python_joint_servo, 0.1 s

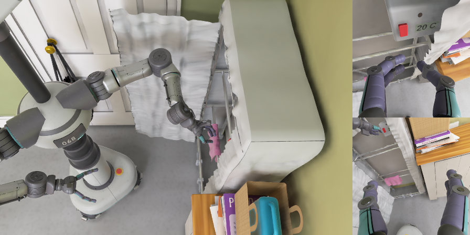R joints 137 47 40 144 -11 25 44, 303 -28 1000, 53 78 -34, 76 -61 -21, 83, tips 0 -50 96, 8 49 97, -8 49 97. L joints -57 104 -121 107 -129 -69 162, 412 398 977, 64 42 -64, 55 -84 0, 15, tips 0 13 97, 8 -13 97, -8 -13 97. Torso joints 272. Camera 638 7 1938, -34 32 -88, 63 78 3
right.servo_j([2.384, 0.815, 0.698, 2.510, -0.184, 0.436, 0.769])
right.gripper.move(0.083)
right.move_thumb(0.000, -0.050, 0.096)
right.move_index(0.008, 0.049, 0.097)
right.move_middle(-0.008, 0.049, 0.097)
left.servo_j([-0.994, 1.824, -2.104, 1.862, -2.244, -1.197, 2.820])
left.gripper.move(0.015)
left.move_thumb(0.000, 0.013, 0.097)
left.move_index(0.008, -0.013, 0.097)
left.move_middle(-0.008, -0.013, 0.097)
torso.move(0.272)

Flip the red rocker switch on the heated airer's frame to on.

right.servo_j([2.383, 0.815, 0.698, 2.511, -0.185, 0.437, 0.769])
left.servo_j([-1.058, 1.877, -2.129, 1.757, -2.267, -1.098, 2.838])
left.gripper.move(0.000)
left.move_thumb(0.000, 0.005, 0.093)
left.move_index(0.008, -0.008, 0.095)
left.move_middle(-0.008, -0.008, 0.095)
